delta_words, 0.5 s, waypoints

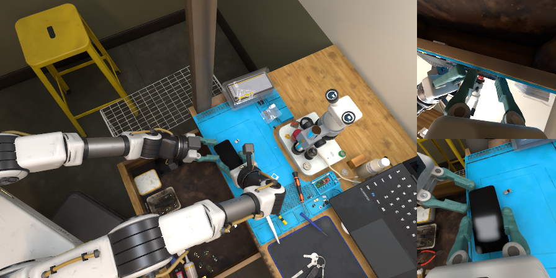R 82 779 225, -36 67 64, 87 0 49, 53. L 25 779 258, 89 45 7, -10 6 99, 32. Camera 799, 1 94 35, 100 -1 0

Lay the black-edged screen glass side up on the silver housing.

R down 2 tipnear 1 open 15 L right 0 tipnear 1 cw 1 close 1
